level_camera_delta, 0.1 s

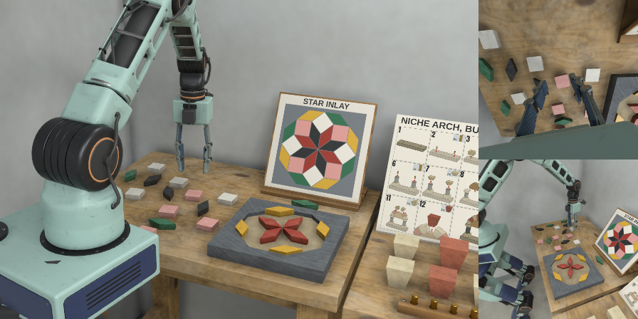R -110 563 1361, 0 100 -1, 99 0 -16, 55. Base. Camera 652, 1 37 93, 100 -2 0

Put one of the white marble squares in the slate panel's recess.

R469514533501509500500 B500500500
